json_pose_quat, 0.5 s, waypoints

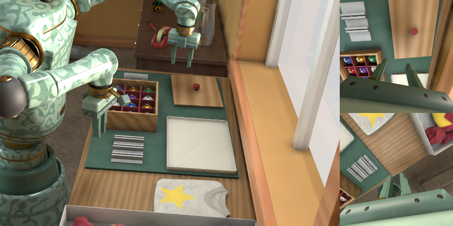R 349 -297 958, 0 0 -100, -29 -96 0, 20. L 537 272 937, -1 0 -100, 99 -17 -1, 50. Base. Camera 601 -1516 1768, -4 86 -51, 99 10 9
{"right": {"position": [0.349, -0.297, 0.958], "rotation": [0.002, 0.989, -0.145, 0.000], "gripper": 0.020}, "left": {"position": [0.537, 0.272, 0.937], "rotation": [0.001, -0.764, -0.645, 0.004], "gripper": 0.050}, "base": [0.000, 0.000, 0.000]}

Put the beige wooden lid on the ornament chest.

{"left": {"position": [0.606, 0.361, 0.857], "rotation": [0.002, -0.652, -0.758, 0.002]}}
